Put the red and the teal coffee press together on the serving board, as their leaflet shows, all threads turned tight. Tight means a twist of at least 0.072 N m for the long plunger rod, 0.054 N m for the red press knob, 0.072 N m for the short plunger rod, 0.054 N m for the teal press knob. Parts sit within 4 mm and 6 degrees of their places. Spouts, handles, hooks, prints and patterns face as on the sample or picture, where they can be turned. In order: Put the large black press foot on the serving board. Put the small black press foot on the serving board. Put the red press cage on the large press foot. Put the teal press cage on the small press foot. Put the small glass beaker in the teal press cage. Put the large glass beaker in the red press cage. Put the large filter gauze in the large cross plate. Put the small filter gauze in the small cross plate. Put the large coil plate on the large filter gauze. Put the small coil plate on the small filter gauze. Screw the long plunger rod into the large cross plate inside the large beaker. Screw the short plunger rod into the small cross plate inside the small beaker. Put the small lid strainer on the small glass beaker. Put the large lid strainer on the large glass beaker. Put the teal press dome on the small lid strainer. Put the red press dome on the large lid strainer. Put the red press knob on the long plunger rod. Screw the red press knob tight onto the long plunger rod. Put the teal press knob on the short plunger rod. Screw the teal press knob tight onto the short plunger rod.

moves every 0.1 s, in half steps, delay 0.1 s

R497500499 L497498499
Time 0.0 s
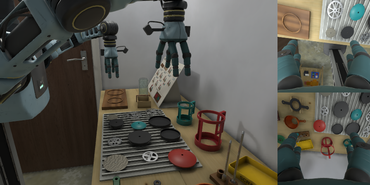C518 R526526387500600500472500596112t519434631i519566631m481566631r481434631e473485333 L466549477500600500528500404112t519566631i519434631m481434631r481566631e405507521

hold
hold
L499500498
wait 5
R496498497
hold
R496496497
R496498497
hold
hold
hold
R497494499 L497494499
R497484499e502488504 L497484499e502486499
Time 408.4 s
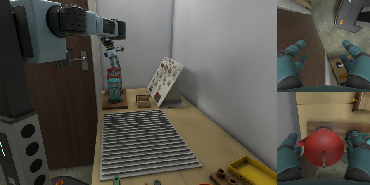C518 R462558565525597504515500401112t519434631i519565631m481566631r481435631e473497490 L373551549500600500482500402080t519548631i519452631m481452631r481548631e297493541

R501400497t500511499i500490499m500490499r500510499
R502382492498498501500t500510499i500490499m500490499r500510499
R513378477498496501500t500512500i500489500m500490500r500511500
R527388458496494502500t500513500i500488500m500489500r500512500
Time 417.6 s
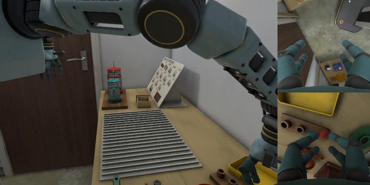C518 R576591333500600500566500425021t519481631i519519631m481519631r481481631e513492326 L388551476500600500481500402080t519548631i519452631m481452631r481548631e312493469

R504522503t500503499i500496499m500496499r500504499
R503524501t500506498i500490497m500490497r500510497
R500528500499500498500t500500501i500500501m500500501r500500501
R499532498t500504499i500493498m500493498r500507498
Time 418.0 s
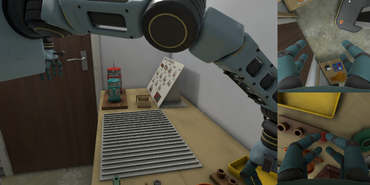C518 R577595334500600500566501425006t519488629i519510629m481510629r481490629e515494330 L388551476500600500481500402080t519548631i519452631m481452631r481548631e312493469

R497534499t500496502i500506503m500506503r500494503
R497534499i500506502m500506502r500494502e508530528
R497524499e501522515
hold
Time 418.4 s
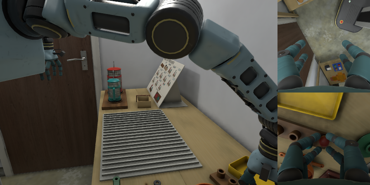C518 R577601334500600500566500425012t519485631i519513631m481514631r481486631e516498335 L388551476500600500481500402080t519548631i519452631m481452631r481548631e312493469

hold
hold
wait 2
Rt500505500i500496500m500496500r500504500
hold
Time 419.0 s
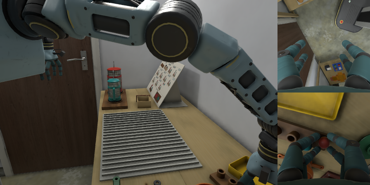C518 R577602334500600500566500425014t519485631i519515631m481516631r481485631e516499336 L388551476500600500481500402080t519548631i519452631m481452631r481548631e312494469

Rt500505500i500495500m500496500r500504500
Rt500505500i500495500m500496500r500504500
Rt500505500i500495500m500496500r500504500
Rt500505500i500495500m500496500r500504500
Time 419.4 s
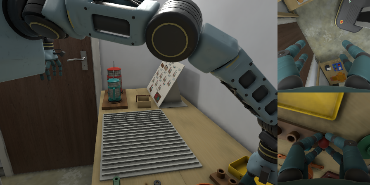C518 R577602334500600500566500425003t519491631i519510631m481511631r481489631e516499336 L388551476500600500481500402080t519548631i519452631m481452631r481548631e312494469

Ri500495500m500501500r500505500
Rm500501500r500505500
Rt500507496i500490495m500490496r500509496
Rt500517491i500476486m500475487r500522487
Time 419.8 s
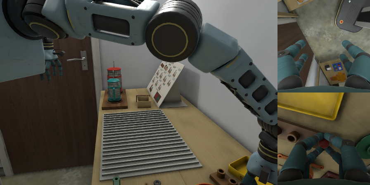C518 R577602334500600500566500425000t519494632i519508632m481511631r481492632e516499336 L388551476500600500481500402080t519548631i519452631m481452631r481548631e312494469

Rt500525484i500465474m500464475r500533475
Rt500526483i500463471m500465474r500534474
R497492499r500533474
R498468501500498500500
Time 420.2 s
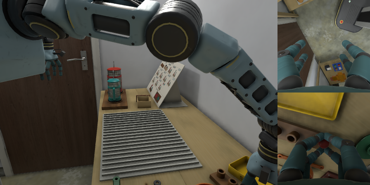C518 R577602334500600500566500425000t519496630i519506631m481505630r481495630e516499336 L388551476500600500481500402080t519548631i519452631m481452631r481548631e312494469

R494440506500496500500
R477424528500488500500
R459422554500478500500
R444434582500468500500
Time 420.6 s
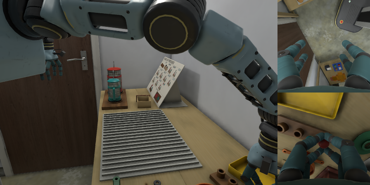C518 R576594335500600500568500427000t519496630i519506631m481505630r481495630e514493329 L388551476500600500481500402080t519548631i519452631m481452631r481548631e312494469

R437448598500462500500
R431462605500456500500
R428468607501454502500
R426470608501452502500
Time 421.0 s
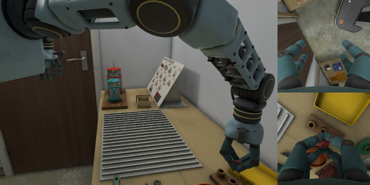C518 R566585351501600499582499443000t519496630i519506631m481505630r481495630e510487320 L388551476500600500481500402080t519548631i519452631m481452631r481548631e312494469

R425470606501450502500
R425470606501450502500
R425470606501450502500
R425470606501450502500
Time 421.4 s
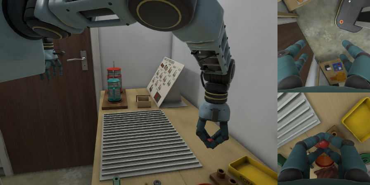C518 R554579369501600499595499469000t519496630i519506631m481505630r481495630e509486320 L388551476500600500481500402080t519548631i519452631m481452631r481548631e312494469

R426470608501450502500
R426470608501452502500
R428470607501454502500
R427470605501456502500
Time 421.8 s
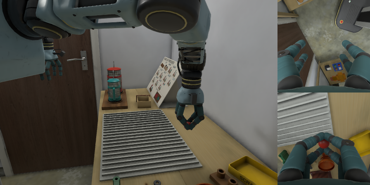C518 R541574388501600499600499499000t519496630i519506631m481505630r481495630e512487325 L388551476500600500481500402080t519548631i519452631m481452631r481548631e312494469

R428470602501460502500
R433472595501466502500
R442474583502474499500
R461482555502484499500
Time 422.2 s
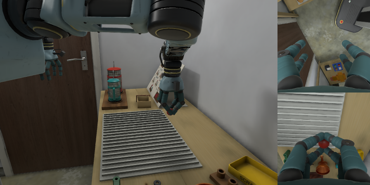C518 R529569406500600499597500523000t519496630i519506631m481505630r481495630e517491334 L388551476500600500481500402080t519548631i519452631m481452631r481548631e312493469

hold
hold
hold
hold
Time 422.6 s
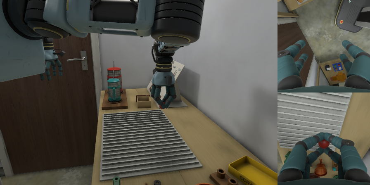C518 R524567413500600500595500530000t519496630i519506631m481505630r481495630e518493339 L388551476500600500481500402080t519548631i519452631m481452631r481548631e312493469

R497500499
B502502500
B509506500
B519513500
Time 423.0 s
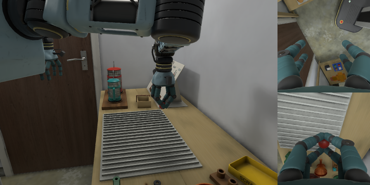C518 R524568413500600500595500530000t519496630i519506631m481505630r481495630e518493340 L388551476500600500481500402080t519548631i519452631m481452631r481548631e311493469

B528520500
B536526501
B543531501
B549535501
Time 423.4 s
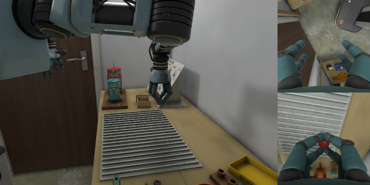C518 R522568427500600500595500530000t519496630i519506631m481505630r481495630e516493354 L385551490500600500481500402080t519548631i519452631m481452631r481548631e309494483

B551537500
B552537501
B551537501
B549535501
